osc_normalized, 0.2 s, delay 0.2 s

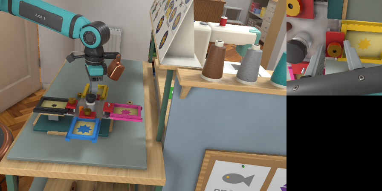R 698 -348 110, 0 0 -100, -12 99 0, 37. Camera 641 -1324 620, 22 86 -46, 97 -19 11

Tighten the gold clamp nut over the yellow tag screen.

[0.005, 0.002, 0.001, -0.001, -0.003, 0.643, 0.33]
